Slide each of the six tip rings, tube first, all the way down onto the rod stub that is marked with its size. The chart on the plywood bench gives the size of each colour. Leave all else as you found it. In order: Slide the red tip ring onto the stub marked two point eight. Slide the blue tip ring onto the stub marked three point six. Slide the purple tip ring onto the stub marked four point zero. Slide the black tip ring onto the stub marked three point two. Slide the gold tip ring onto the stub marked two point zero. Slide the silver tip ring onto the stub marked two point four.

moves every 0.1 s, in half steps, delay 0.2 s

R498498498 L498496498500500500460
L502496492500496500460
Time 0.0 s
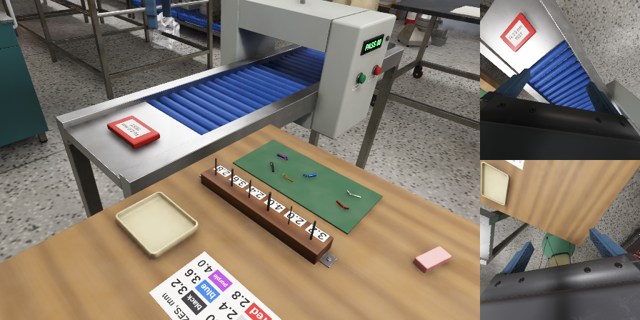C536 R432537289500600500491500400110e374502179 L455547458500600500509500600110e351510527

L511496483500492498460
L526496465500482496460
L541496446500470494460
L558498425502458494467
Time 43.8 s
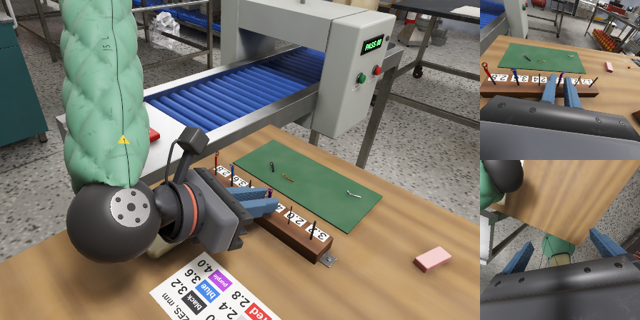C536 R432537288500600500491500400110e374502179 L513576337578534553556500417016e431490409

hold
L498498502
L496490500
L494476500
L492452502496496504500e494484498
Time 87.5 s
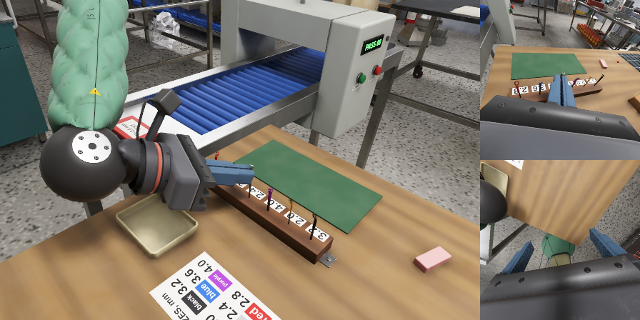C536 R432537288500600500491500400110e374502179 L506571344586534537539500408002e429492431

L498502500
L498502502
L498502502
L498502502
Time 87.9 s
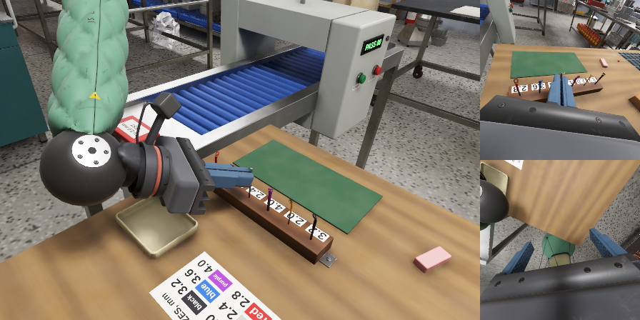C536 R432537288500600500491500400110e374502179 L506572343586534537539500408002e429492431

L498502502
L498502502
hold
hold
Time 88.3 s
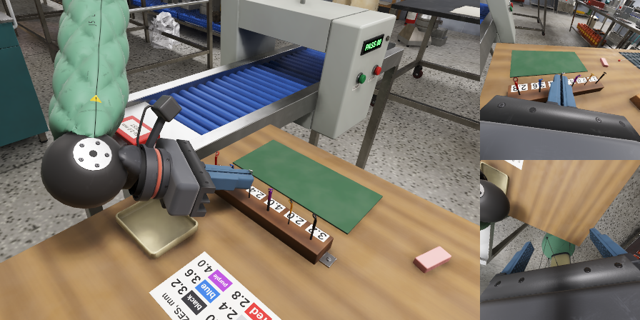C536 R432537288500600500491500400110e374502179 L506573344586534537539500408002e429493430

hold
L498500502
L498502502
L498504502
L498504502
L498506502
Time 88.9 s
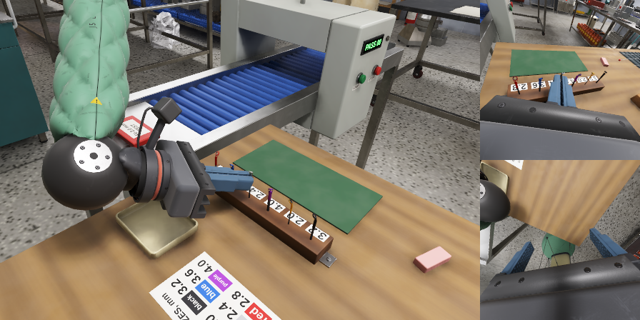C536 R432537288500600500491500400110e374502179 L506574344586534537539500408002e429493430

L498506502
L498506502
hold
L498504502
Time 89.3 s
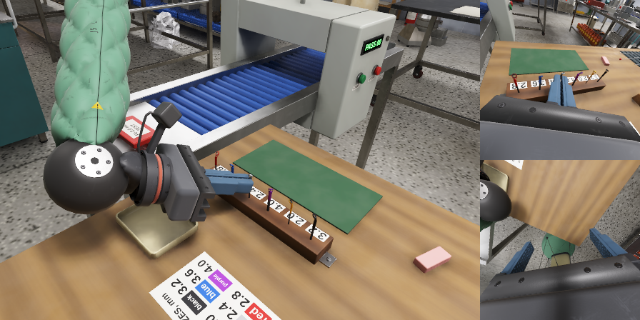C536 R432537288500600500491500400110e374502179 L506575344586534537539500408002e430494430

hold
hold
hold
hold
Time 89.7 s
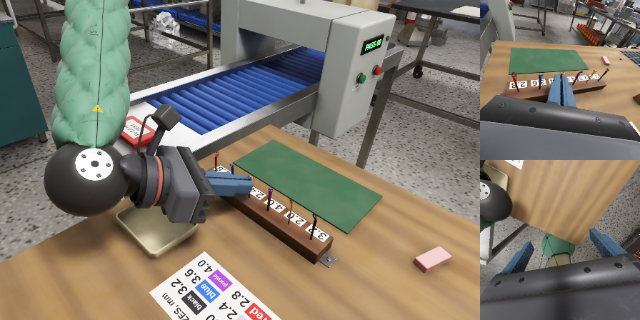C536 R432537288500600500491500400110e374502179 L506576344587533537539500408002e430495430

L498500502498500502514
hold
L498498502
hold
hold
